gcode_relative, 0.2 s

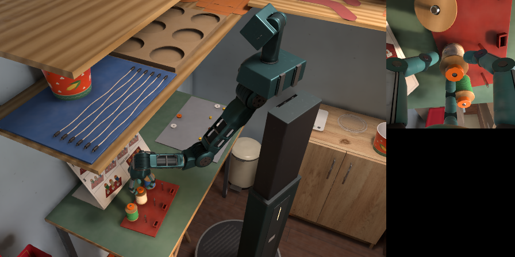R 298 428 985, 0 0 -100, -96 26 0, 49, tips 0 -30 152, 27 16 152, -33 19 153. Base. Camera -608 917 2223, 56 -50 -66, -66 -75 1

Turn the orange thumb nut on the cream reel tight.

G91 G1 X0.8 Y21.6 Z0.5 A0.0 B0.0 C0.0 S44.5
M100 (thumb) 0.0 -1.1 0.2
M100 (middle) 1.6 -1.1 -0.5
M100 (base) 0.2 0.0 -0.1
